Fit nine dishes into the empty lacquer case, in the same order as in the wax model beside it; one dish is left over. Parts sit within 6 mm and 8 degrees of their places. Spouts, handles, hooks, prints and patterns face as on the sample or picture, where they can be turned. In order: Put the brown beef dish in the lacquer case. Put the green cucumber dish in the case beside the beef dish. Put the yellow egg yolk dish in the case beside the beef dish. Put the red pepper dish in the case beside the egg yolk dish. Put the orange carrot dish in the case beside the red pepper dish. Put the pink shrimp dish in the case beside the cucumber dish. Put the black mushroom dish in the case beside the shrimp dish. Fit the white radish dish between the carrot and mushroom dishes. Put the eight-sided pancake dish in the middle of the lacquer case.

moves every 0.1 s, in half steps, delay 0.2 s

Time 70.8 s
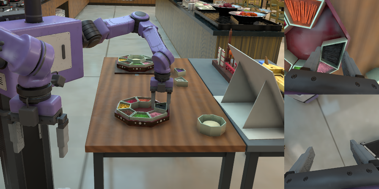C522 R447597402500600500599500486094e375522441 L525642563500600500600500491054e499562639

hold
hold
hold
L500502500500500500518
hold
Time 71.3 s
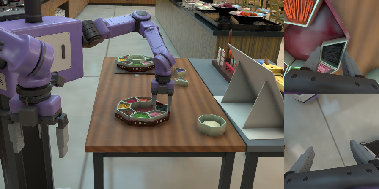C522 R447597402500600500599500486094e375522441 L526643563501600500600499491054e500561638

hold
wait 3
L500488500
L501474502500502500500
L504458513500510500500
L510452531500524500500
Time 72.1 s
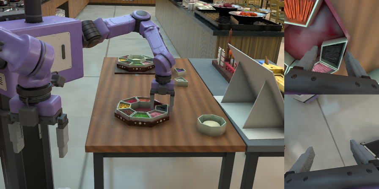C522 R447597402500600500599500486094e375522441 L526643563501600500600499491072e500561638

L518460560500544500500
L524476584500564500500
L530492601501578502500
L533500611501586502500
L536502618502590499500
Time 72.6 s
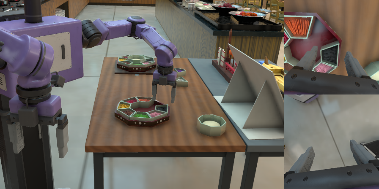C522 R447597402500600500599500486094e375522441 L529635571501600499595499470072e493571647

L535502620502590499500
L535502620504590498500
L536502620504590498500
L537502620502592499500
L537502620502592499500
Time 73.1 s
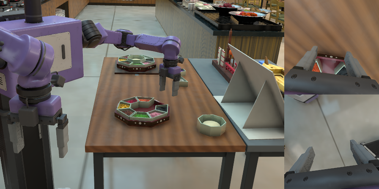C522 R447597402500600500599500486094e375522441 L536635594500600498559499419072e478586655

L536502618502590499500
L536502618502590499500
L536502618502590499500
L536500618502590499500
L536500618502590499500
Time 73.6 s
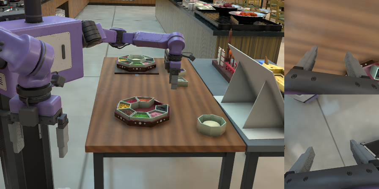C522 R447597402500600500599500486094e375522441 L544635618499600499497499400072e470585659

L536500618501590497500
L536502616501592497500
L537502615501590497500
L536500612502588499500
L534500603502580499500
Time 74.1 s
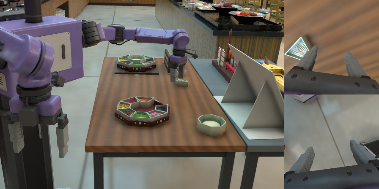C522 R447597402500600500599500486094e375522441 L551636643500600499436499423072e469580661

L526500583502566499500
L519500558502546499500
L508500531502526499500
hold
hold
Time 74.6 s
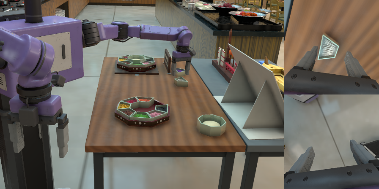C522 R447597402500600500599500486094e375522441 L557636663500600500406499467072e474577659

hold
L502524499
L502546499
L502556499
L502548499
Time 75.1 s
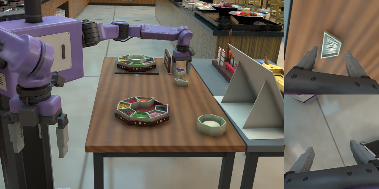C522 R447597402500600500599500486094e375522441 L558636665500600500404500471072e474576659

L502530499
L500516500
hold
L500502500
hold
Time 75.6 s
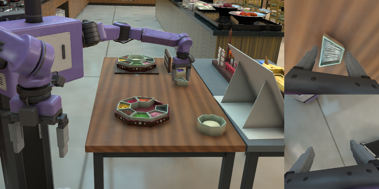C522 R447597402500600500599500486094e375522441 L558645665500600500404500471072e476578658

L500500500500500500467
L500500500
hold
hold
hold
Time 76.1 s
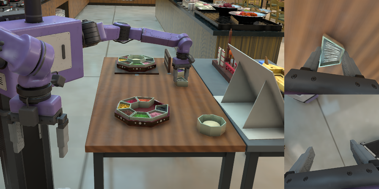C522 R447597402500600500599500486094e375522441 L558646665500600500404500471054e476578658

hold
L500488500
L499476498
L493458486500498500500
L484450468500496500500
L472452438500492500500
L462464412500488500500
L453478392498486501500
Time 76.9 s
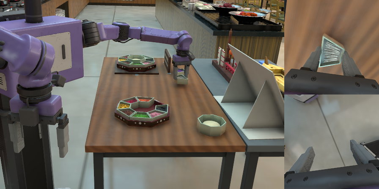C522 R447597402500600500599500486094e375522441 L558641663500600500404500470054e474577659

L449486380498484501500
L448488377498484501500
L447490375499482503500
L447490375499484503500
L447492375499484503500
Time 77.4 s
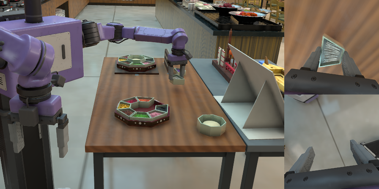C522 R447597402500600500599500486094e375522441 L549635642500600500408501461054e467579662

L446492373498484501500
L446490373498482501500
L446490373500482500500
L447490375500484500500
L447492375498484501500
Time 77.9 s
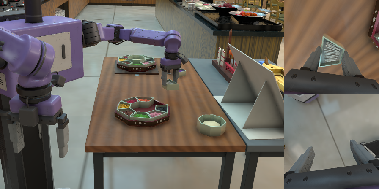C522 R447597402500600500599500486094e375522441 L538633615500600500413500450054e467580661

L448494377498484501500
L450498382498484501500
L454502394498486501500
L466504419498490501500
L477506447498492501500
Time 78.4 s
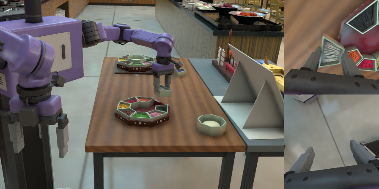C522 R447597402500600500599500486094e375522441 L527632590500600501420500440054e477579657

L490504474
hold
hold
hold
hold
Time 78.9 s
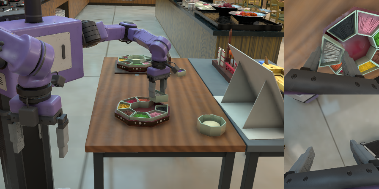C522 R447597402500600500599500486094e375522441 L522633578499600500423499436054e484576653

L500502500
L500506500502502499500
L500510500
L499512498
L499512498
L499512498
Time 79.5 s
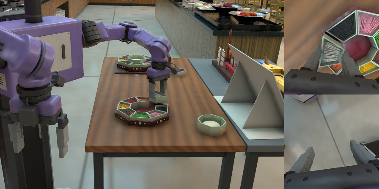C522 R447597402500600500599500486094e375522441 L522634578500600500423500436054e484576653

L499512498
L497512499
L497514499
L496514497
L497514499
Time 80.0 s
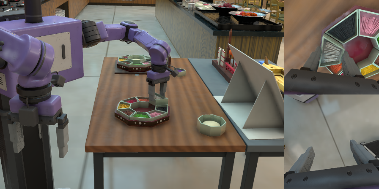C522 R447597402500600500599500486094e375522441 L522637578500600501423500436054e485576653

L497512499
L500512500
L500512500
L501514502
L501514502
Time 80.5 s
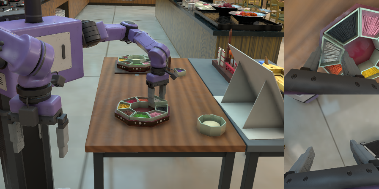C522 R447597402500600500599500486094e375522441 L521640578500600500423500436054e485576653

L503514501
L503512501
L500510500
hold
hold
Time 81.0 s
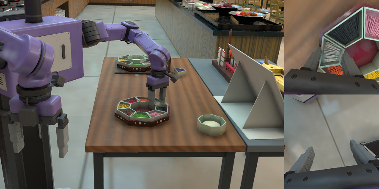C522 R447597402500600500599500486094e375522441 L522643578500600501423500436054e486576652

L500498500
hold
hold
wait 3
L500500500500500500519
hold
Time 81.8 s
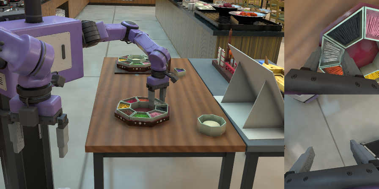C522 R447597402500600500599500486094e375522441 L522643578500600500423500436054e486576652

hold
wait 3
L498490501
L499478498
L508460489
L519452475500498500500
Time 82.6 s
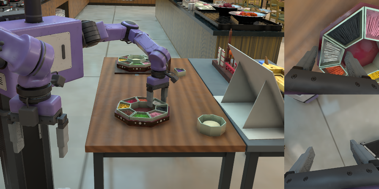C522 R447597402500600500599500486094e375522441 L522643578500600501423500436073e486576652

L541456452500494500500
L558470430500492500500
L574484414500490500500
L580492404500490500460
L583496400499488498460
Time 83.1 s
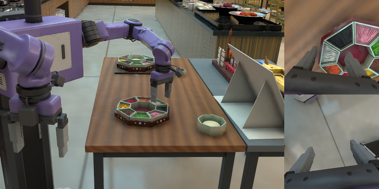C522 R447597402500600500599500486094e375522441 L527635572500600501424500434073e493571647

L584496398497488499465
L585498399497488499500
L587498399497488499500
L587498399499488498500
L584498398499488498500
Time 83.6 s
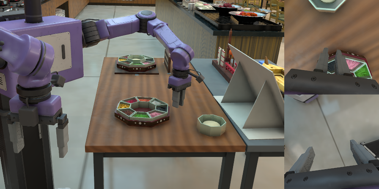C522 R447597402500600500599500486094e375522441 L544634551499600501430500429021e509558624

L580496402499490498500
L574498409499490498500
L559498429499492498500
L543500451
L524500475
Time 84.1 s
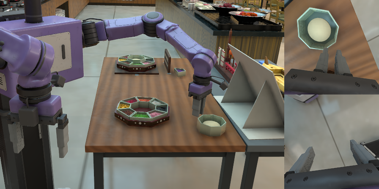C522 R447597402500600500599500486094e375522441 L561633530499600501436500423021e515557597

L511500490497498499500
hold
hold
hold
L501524502
